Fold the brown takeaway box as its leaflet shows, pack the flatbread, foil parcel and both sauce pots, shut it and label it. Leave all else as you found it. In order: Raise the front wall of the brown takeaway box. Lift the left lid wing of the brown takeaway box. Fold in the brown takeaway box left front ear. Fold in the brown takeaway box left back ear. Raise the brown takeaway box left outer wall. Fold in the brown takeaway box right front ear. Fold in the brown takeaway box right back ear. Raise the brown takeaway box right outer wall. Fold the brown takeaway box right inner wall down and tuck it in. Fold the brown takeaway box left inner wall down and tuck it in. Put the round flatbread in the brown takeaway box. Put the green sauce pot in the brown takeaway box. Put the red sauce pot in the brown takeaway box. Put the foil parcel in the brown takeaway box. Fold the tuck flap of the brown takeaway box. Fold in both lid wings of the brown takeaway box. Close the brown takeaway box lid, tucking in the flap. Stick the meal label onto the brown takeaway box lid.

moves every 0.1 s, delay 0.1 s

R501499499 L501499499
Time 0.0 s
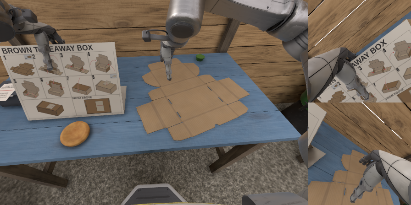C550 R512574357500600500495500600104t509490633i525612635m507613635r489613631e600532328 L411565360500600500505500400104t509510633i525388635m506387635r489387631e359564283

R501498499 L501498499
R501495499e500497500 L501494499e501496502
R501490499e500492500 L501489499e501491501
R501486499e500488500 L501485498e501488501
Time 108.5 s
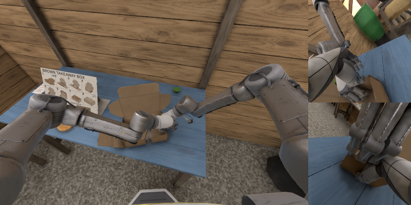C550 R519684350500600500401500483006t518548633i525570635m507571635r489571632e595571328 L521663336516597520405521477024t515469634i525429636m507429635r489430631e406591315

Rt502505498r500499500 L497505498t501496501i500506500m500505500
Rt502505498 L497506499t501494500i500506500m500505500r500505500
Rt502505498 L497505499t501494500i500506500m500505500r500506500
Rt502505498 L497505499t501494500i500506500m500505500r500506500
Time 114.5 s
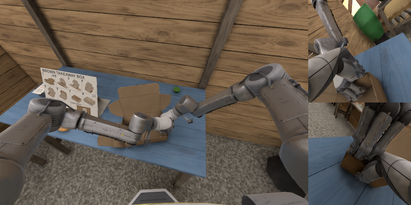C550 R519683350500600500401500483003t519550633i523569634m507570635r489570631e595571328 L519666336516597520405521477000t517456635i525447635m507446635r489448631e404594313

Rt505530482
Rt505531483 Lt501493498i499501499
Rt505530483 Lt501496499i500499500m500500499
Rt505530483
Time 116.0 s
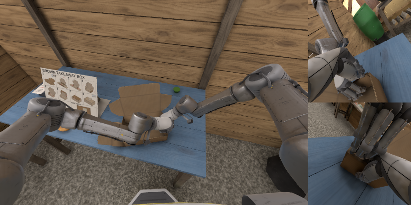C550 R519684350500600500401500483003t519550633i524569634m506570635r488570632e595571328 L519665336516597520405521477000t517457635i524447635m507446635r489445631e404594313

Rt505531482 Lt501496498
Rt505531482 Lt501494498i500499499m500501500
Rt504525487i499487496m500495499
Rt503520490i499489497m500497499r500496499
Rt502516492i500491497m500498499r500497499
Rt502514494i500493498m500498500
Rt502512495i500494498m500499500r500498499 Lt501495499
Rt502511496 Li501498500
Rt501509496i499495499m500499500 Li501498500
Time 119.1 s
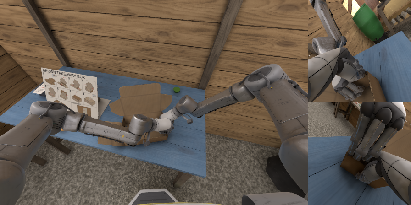C550 R519684351501600501401501483006t518548633i524570635m506571635r488570632e595571329 L519669337517596521405522477000t517458635i525448635m507447634r489448631e405596313

L499520499
hold
Rt501507497 L498520498
hold
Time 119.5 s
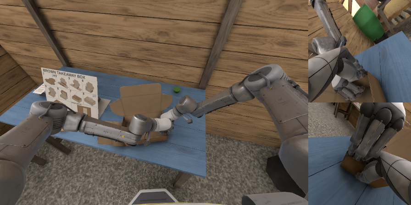C550 R519684351501600501401501483006t518548633i524570635m506571635r488570632e595572329 L519669337518596521405522478000t517458635i525448635m507447633r489448631e405597313

hold
R501499499t502511496i500494499m500497499r501498499 L497508498t501490497m500500501r500499500
R501500499t503524488i499487496m500493497r501496499 L494496498t499501500i501492502m500490503r500489502
Rt505536478i498479492m500489495r500494498 L488486499498500502500t497518500i501478502m501479503r500474502
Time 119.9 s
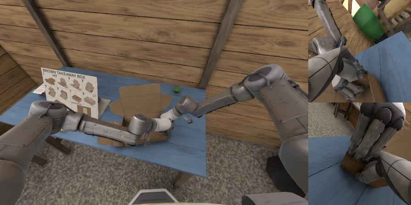C550 R519684351501600501401501483006t518548633i524570635m506571635r488570632e595572329 L519669337517596521405522477000t517458635i525448635m507447634r489448631e405596313

R501499499t506538475i498477490m500488495 L478478499498501502500t496527500i501471500m500475501r500470501
Rt506538476r500494498 L466479499497501503500t496524499i500475498m499483499r500480499
Rt505537476 L457482499497501503500i499485498m499486499r500490498
Rt506537476i497477491 L453484501496501504500r499494497
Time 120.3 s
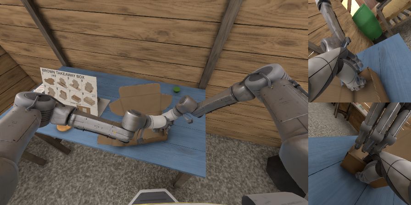C550 R519684350500600500401500483003t519550632i525569635m506570634r489570631e595571328 L511662335515597518404519478035t514476635i526424637m507424636r489420633e397585314

Rt506537476 L451486501496501504500r498496498
Rt506537475m499490496 L452488500496501504500r499498500
R500499499501500500500t506537475 L452492500495501505500r500502501
Rt506537476 L452496501495502505500
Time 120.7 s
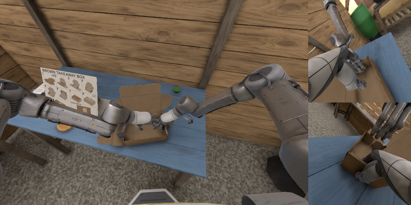C550 R519684350500600500401500483003t519550632i525569635m506570635r489569631e595571328 L489656335509599512403512479054t513484634i525415635m506414636r488411630e384568311

Rt506537476i497476490 L451500501495502505500
Rt506537476 L451503502496501505500
Rt506537476 L451505502496501504500
Rt506537476 L454505502496501504500
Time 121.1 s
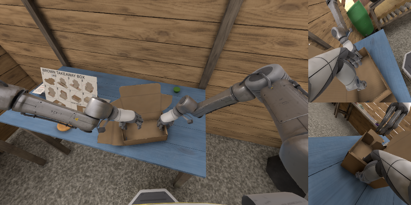C550 R519684350500600501401500483003t519550632i524570635m506570635r489569631e595571328 L467656336503600505402504480054t513484634i525415635m506414636r489414631e376553307

Rt506537476m500490497 L459504502496501504500
R501500499t506537476 L470503501497501504500
Rt506537476 L481502500
Rt506537476 L491501500
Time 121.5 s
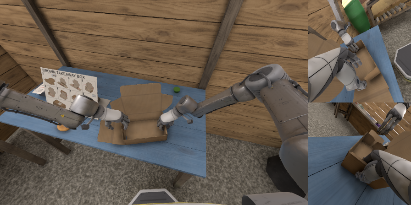C550 R519684350500600501401501483003t519551632i523570635m506570635r489569631e596571328 L450658337498600500402498482054t513484634i525415635m506414636r489414631e374543305

Rt506537475 L498500499499500501500
Rt506537475
Rt505537475 L501499499
Rt505537476
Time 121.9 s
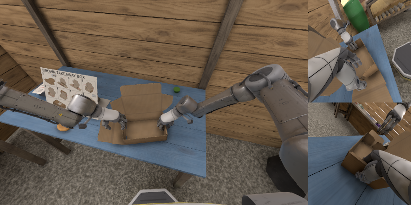C550 R519684350500600501401500483003t519551632i523570635m506570635r489569631e596571328 L447658337497600499402497482054t513484634i525415635m506414636r489414631e375542305

Rt505537476
Rt505537476
Rt505537476 L501499499
Rt505537476
Rt505537476m500491497
Rt505537476 L501500499
Rt505537476
Rt505537476 L489500498
Rt505537476 L467502497500501500500
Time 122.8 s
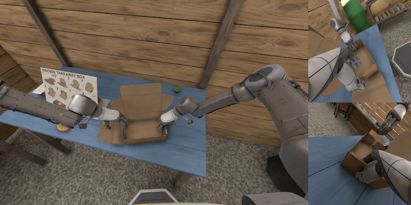C550 R519684350500600501401500483003t519551632i523570635m506570635r489569631e596571328 L448658337497600499402497482054t513484634i525415635m506414636r489414631e375542305

Rt505537476 L451503496e483494482
Rt505537476 L446504495500501500500e484496482
Rt505537476 L446504495500501500500
Rt505537476 L447504496500501500500e487500483
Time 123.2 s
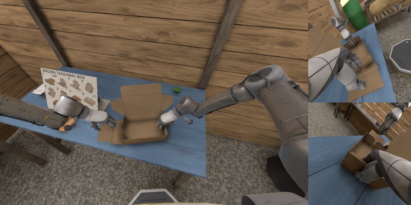C550 R519685350500600501401500483003t519551632i523570635m506570635r489569631e596572328 L429660336497600499401497483054t513484634i525414635m506414636r489414631e368540298

Rt505537476 L451506497e486509482
Rt505537476 L455511497500501501500e486517482
Rt505537476 L464520497e489528486
Rt505537475e497501501 L477532497e494538492
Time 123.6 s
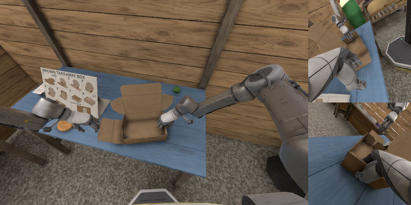C550 R519684350500600501401500483003t519551632i523570635m506570635r489569631e596571328 L410662335497600500401497484054t513484634i525414635m506414636r489414631e361542289

Rt505537475 L489539498e500542500
Rt505537475 L496540499500500500500
Rt505537475m500492497 L503530499
Rt505537475 L508514500
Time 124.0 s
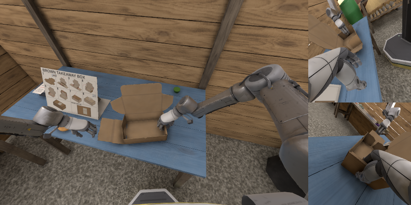C550 R519684350500600501401501483003t519551632i523570635m506570635r489569631e596571328 L401679334497600499401497485054t513484634i525414635m506414636r489414631e360558287

Rt505537475 L513497500
Rt505537475 L519483500
Rt505537475 L524475501
Rt505537475 L526473502
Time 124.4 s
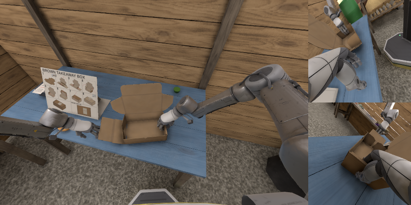C550 R519684350500600501401501483003t519551632i523570635m506570635r489569631e596571328 L406680335497600499401497485054t513484634i525414635m506414636r489414631e361559288

Rt505537475 L527473503
Rt505537475i499475489 L529475502
Rt505537475 L532479503
Rt505537475 L534482503500500499500
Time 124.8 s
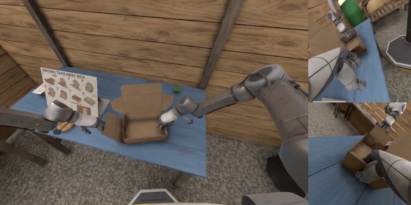C550 R519684350500600501401500483003t519551632i524570635m506570635r489569631e596571328 L417669336497600500401497485054t513484634i525414635m506414636r489414631e363550291

Rt505537476m500492498 L536485503500500497500
Rt505537476 L536489502501501495500
Rt505538476 L535493503501500493500m500500499
Rt505538475 L533497502501500491500
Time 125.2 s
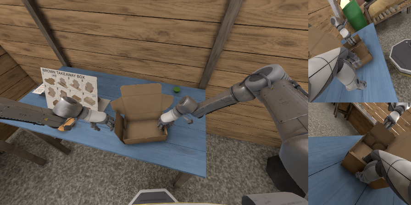C550 R519684350500600501401500483003t519551632i526570635m506570635r489569631e596571328 L430663337500600500401499485054t513484634i525414635m506414636r489414631e366548296

Rt505538475 L527499502502500491500
Rt505538475 L519500501502500493500
Rt505538475 L511499500501500495500m501499500
Rt505538475 L505499499
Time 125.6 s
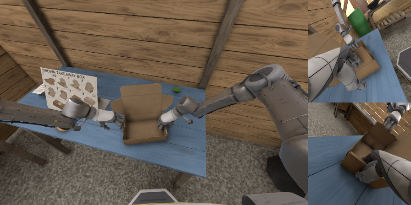C550 R519684350500600501401501483003t519550632i526570634m506570635r489569631e596571328 L444662339512599502402512485053t513484634i525414635m506416635r489414631e366556296

Rt505538475 Lm501497501
Rt505538475
Rt505538475 Lm500496501
Rt505538475 L502502499501500497500
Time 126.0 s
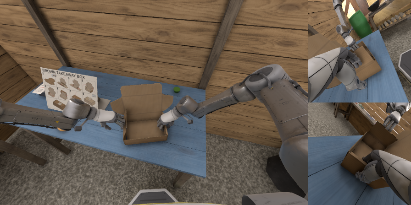C550 R519684350500600501401501483003t519550632i526570634m506570635r489569631e596571328 L445662339514599502402515486053t513484634i525414635m507416635r489414631e366557295

Rt505538475 L503506499501500490500m499495501
Rt505538475 L503510498502500485500
Rt505538474 L503511499503500483500
Rt506538474 L505511499503500486500m500495501
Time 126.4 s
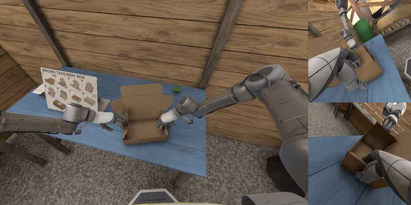C550 R520684350500600501401501483003t519550632i526569634m506570635r489569631e596571328 L447665339530595504406530486053t513484634i525414635m506416635r489414631e363566290

Rt506538474i496475489 L509510499502500490500
Rt506538474 L515509500
Rt506538474 L520508500500500502500i500497500m500496500
Rt506538474 L523506501499500507500
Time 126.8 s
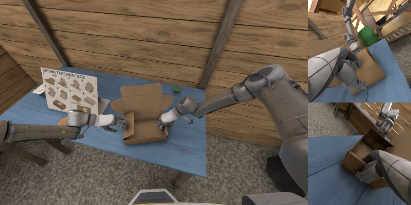C550 R520684351501600501401501483003t519550632i525569634m506570635r489569631e596571328 L451669340542591506410542487052t513484634i525417635m506415635r489414631e364578286

Rt506538474 L522504501499500510500i500497500
Rt506538474 L518502501499500509500i500499500
Rt506538474 L512500500499500507500i500501500
Rt506538475m500493498 L507499500499500505500i500501500
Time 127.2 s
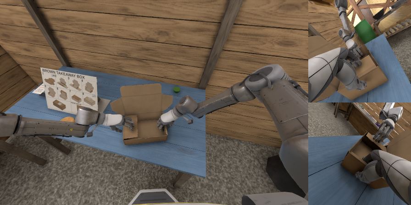C550 R519684350500600501401500483003t519551632i525570634m506570635r489569631e595571328 L458671340531595504406531486056t513484634i525413635m506412635r489414631e368577292

Rt506538475 Lm501500501
Rt506538475
Rt506538474 Lm501501501
Rt506538474 Lm500502500
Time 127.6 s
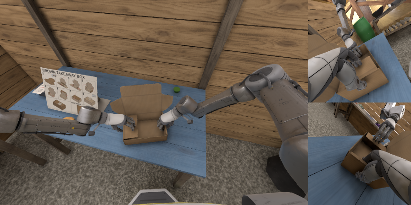C550 R519684350500600501401500483003t519551632i525570634m506570636r489569631e596571328 L460670341528596504405528486056t513484634i525414635m507411636r489414631e370575295

Rt506538475 L500502500500501503500t501497500i500503500m500504499r500504500
Rt506538475 L500506504500502506500t501495500i500505500m500507499r500505500
Rt506538475 L499508508499503509500m500510499r500505500
Rt506538475 L498509509499503510500t501496500i500505500m499506500r500505500
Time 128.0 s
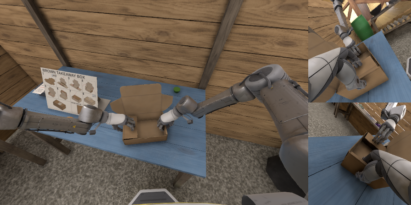C550 R519684351500600501401500483003t519551632i525570634m506570636r489569631e596571328 L459672342522597503403523488049t513482634i525418635m507415635r489418631e371573298

Rt506538474 L498509509499503510500t500501500i500504500m499505500r500505500
Rt506538475i497474489 L498509506499503510500i500504500m499500500
Rt506538475 L498509505499502510500t500494499m500502499r500503500
Rt506538475 L498510502499501509500t500492499
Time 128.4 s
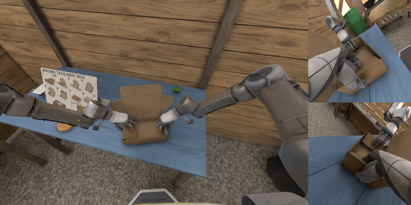C550 R519684350500600501401500483003t519551632i527570635m506570636r489569631e595571328 L458677345508600501401508492045t513481634i525421635m506419635r489423631e379567307

Rt506538474 L498511500499500509500t500492500i499503500m500502500r500502500
Rt507538474 L498511499500500509500t500496500i500503500m500502501r500502500
Rt507538474i494474488 L499510499500500509500t500497499i500504499m500503500r500503500
Rt507538474 L499510499499500508500t500496499i500505499m500504500r500503500
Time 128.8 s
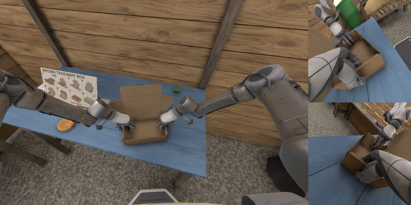C550 R519684350500600501401500484003t519551632i528570635m507570636r489569631e596571328 L456681346497600500400497492035t515473634i525423635m506421635r489425631e387564314

Rt507538474 L499508499500500506500t500497500r500503500
Rt507538475 L499505499500500505500t499498500
Rt507538475r500495499 L499502499t499505501i500498501m500499500r500495500
Rt507538475 L499502498r500494500
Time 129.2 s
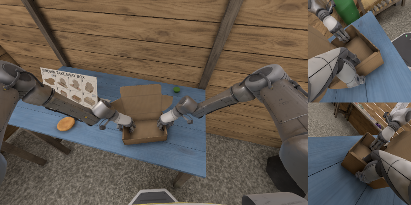C550 R519684350500600501401500483003t519551632i524570634m506570636r489569631e595571328 L456684346487599499401487493028t515469633i525426635m506425635r489428631e393562318

Rt507538475 Li500498501r500494500
Rt507538475r500494498 Lm500500501r500498500
Rt507538475 Lr500501500
Rt507538474 Lt500497500m500499500r500504500
Rt507538474 Lt501496501r500505500
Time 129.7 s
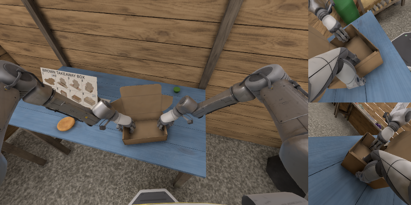C550 R519684350500600501401500483003t519551632i524570634m506570636r489569631e596571328 L455685346487599499401487492036t514475634i525422636m506423635r489422631e393562318

Rt507538474 Lr500505500
Rt507538474 Lt501496500r500505500
Rt507538474 Lt501495500r500500499
Rt507538474 Lt501495500r500499500
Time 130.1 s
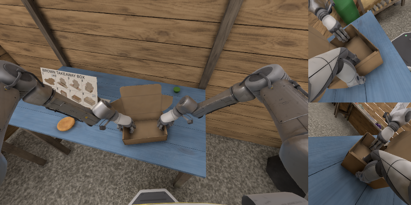C550 R519684350500600501401500483003t519551632i524570634m506570636r489569631e595571328 L455685346487599499401487492033t515471635i525422636m506422635r489426632e393562318

Rt507538475
Rt507538474 Lt501496500
Rt507538474 Lt501495500
Rt507538474 Lt500499499i500503499r500501500
Rt507538474 Lt501484494i499512497m500505499r500504499
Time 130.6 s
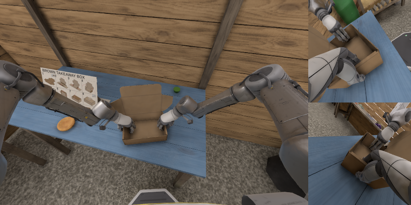C550 R519684350500600501401500483003t519551632i524570634m506570636r489569631e595571328 L455685346487599499401487492027t516465635i525422636m506422635r489425632e393562318

Rt507538474 Lt503469486i498521494m500510497r500506498
Rt507538474 Lt505459479i498527492m500513496r500508498
Rt507538474 Lt505460479r500507498
Rt507538474 Lt504462480
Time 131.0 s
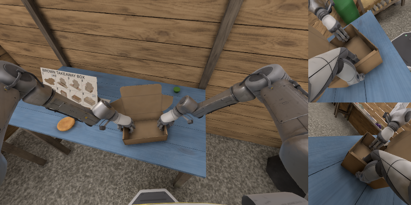C550 R520684350500600501401501483003t519551632i524570634m506570636r489569631e596571328 L455685345487599499401487492015t517459633i525428635m507428634r489430630e393562318

Rt507539474i498474489m500494498r500495499 L503498499t504465481i497520492m500506498r500503500
Rt507539473 Lt503468482i497517493m500504499r500502500
Rt507539473 Lt503468482m500505499r500502500
Rt507539474 L504498499500500499500t503468482i498518493r500503500
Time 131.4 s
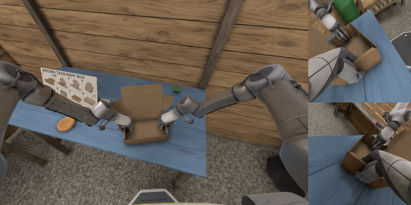C550 R520684351501600501401501483003t519550632i526569634m507569635r489569632e596571328 L454685346487599499401487492004t518454631i524434634m507434632r489434630e393562318

Rt507539474 L503497499500500497500t502468482
Rt507540473 L502497499501500496500t502467482
Rt507540473 L501498499501501495500t502468482i498517493r500501500
Rt507540473r500495498 L501498499500501494500t502468482m499505498
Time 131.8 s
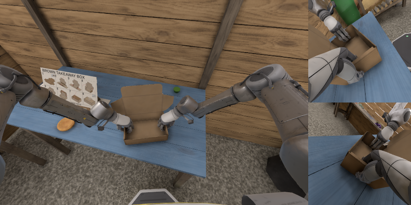C550 R520684351501600501401501484003t519550632i526569634m507569635r489569632e596571328 L454685345491600500401491492004t518454632i525434634m507434633r489435630e390564316

Rt508540473 L501497499500500494500t502468483
Rt508540473 L502497499500500494500t501469483
Rt508540473 L502498499501500494500t501469483m500506497r500502499
L501498498501500494500t501470483
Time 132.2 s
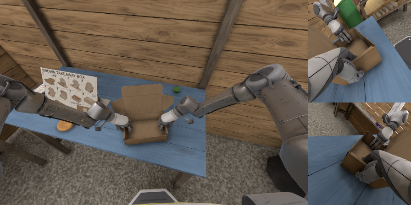C550 R520684351501600501401501484003t519550632i526569634m507569635r489569631e596571328 L454685346499600500400499492004t518453631i525434634m506434633r489434631e386568312

L501497499501500494500t500470484
L501497500500500494500t500470484r500504498
L501498499500500494500t500471484r500505498
L501498499501500494500t499471484m500507496r500506498
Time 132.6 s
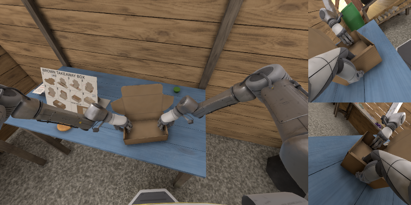C550 R520684351501600501401501484003t519550632i526569634m507569635r489569631e596571328 L454684346507600500401507492003t518453631i525433634m506433633r489434630e382572308

L501498499501500494500t499472484
L500498499500500494500t499472485
L500498499500500494500t498472485
Ri495473488m500494499 L500498499501500494500t498473486m499508496
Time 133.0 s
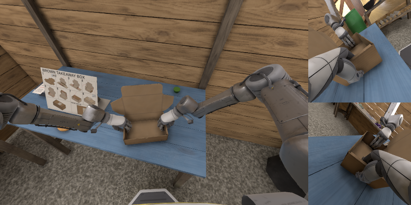C550 R520684351500600501401501484003t519550632i526569634m507570635r489569631e596571328 L453684345515599501401515493003t518452631i525433634m507433633r489434631e379576304

L501498499501500495500t498473486
L501498499t498474486
Rt508540472i501475490 L501498499500499498500t497474486
Lt497474486m500509495
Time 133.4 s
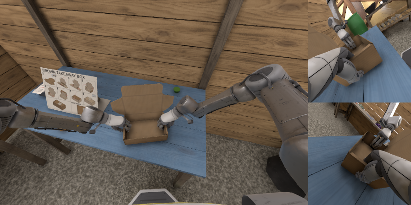C550 R520684350500600501401501483003t519550632i520569634m506570636r489569631e596571328 L453684345520598501402520493003t518452631i525433634m506433633r489433631e377578302

Lt497475487
Lt496475487r500507497
Lt496475487
Lt496475487
Lt496475487r500508497
Lt496475487
Rt504522489i500487496m500497499r500498499 L504498499500500503500t494482492i498514495m500507496r500507497
R499497499t500499500i500499500m500499500r500499500 L506498500499500510500t493489496i499509497m500505497r501506497
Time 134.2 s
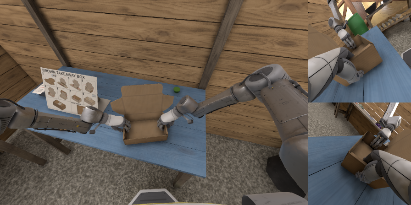C550 R520684350500600501401500483003t519550632i522570634m507570636r489569631e596571328 L453684345520598501402520493003t518452631i525433634m506433633r489434631e377579301

R499496499i500501500m500501500r500501500 L507498500499500513500t494493498i499505499m500503498r501505498
R500496499 L507498500500500512500t495495498i500503499m500501499r500504498
R500495498t500502499i500502500m500502500r500502500 L505498500500500509500t496495498i500501499m500499500r500501499
R499493498t500502499m500502500r500502500 Lt496496499i500500499m500498501
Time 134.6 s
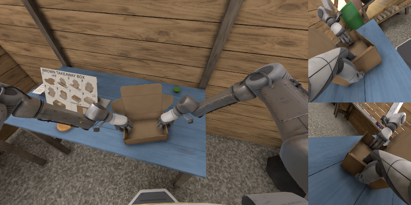C550 R519683350501600501401501483008t518546633i522571634m507571636r489570631e596570328 L454684345503600500400503493006t518456632i525433635m507434632r489435630e382571309

R499487498t500498499i500505500m500505500r500505500 Lt496494498i500501500m500497502r500499500
R499480498t499491500i501506501m500503500 Lt496495498i500501500r500499501
R498472498500501501500t498485500i502505501m500501500r500502500 Lt497496499r500499501
R497466497501501502500t498485500m500498499r500499500 Lt497497499i500501500m500499501
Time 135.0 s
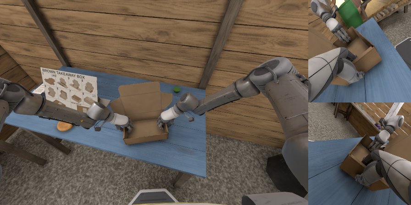C550 R519676350500600501401501483019t517540633i522576635m507575636r489575631e597566329 L455684346501600500400501493008t518455632i525432635m507431634r489434630e384569311

R492467494502502503500t499493500i502500500m500497499r500498500 Lt497498500
R482473490502503504500t500499501i501499500m500497499r500497500 Lt497498500
R471481485502504504500t500501501i501498500r500498500 Lt497497499r499499501
R461490480502504505500i500498500 Lt497496498i500503499m500501500
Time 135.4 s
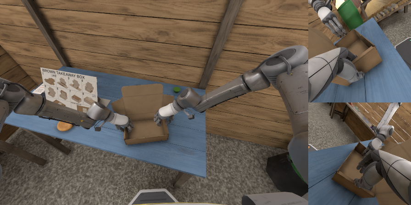C550 R513664347496600504401496487028t515530634i525577635m507572635r489572631e600557329 L455684346501600500400501493009t518456633i525432635m507430634r489433630e384569311

R455495477503503505500i500497500 Lt497496498
R454497476503504505500i500497500 Lt496497499r500501500
R454498477503504505500i500497500 Lt496497499
R454498480503503506500i500497500 Lt496497499
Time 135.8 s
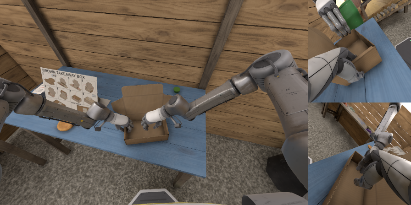C550 R494662338489599508401490493026t515530634i525573635m507571635r489571631e594561331 L455684346501600500400501493008t518455633i526432635m507431634r488433631e384569311

R453498484503503505500 Lt496497499r500501500
R451500489503503505500 Lt496497499
R451500494503503504500 Lt496497499
R454501496502503504500e464517503 Lt496497499r500501500
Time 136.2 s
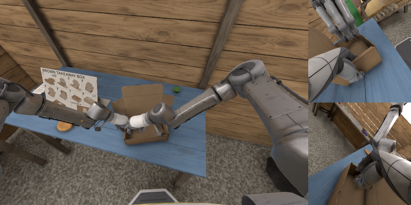C550 R472662333483598513401483497024t515530634i525571635m507571635r489571631e581570333 L455684346501600500400501493008t518455633i526432635m507431634r488433631e384569311

R462501497502502504500e470514501 Lt496497499i499502500r500502499
R474500498502501503500e480512499 Lt497497499
R486499498e490509498 L502499498500500501500t497497499
Re496505499 L502499498t497497499
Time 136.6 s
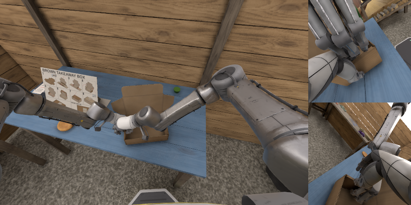C550 R457662332480597515402480499024t515530634i525571635m507571635r489571631e569576334 L455684346501600500400501493008t518456633i525432635m507431634r488434631e385569311

Lt497496499r500501500
R501499500 Lt497497499
Rr500502501 Lt497498499
R501501499t501503500i500497500m500497500r500498500 Lt497498499
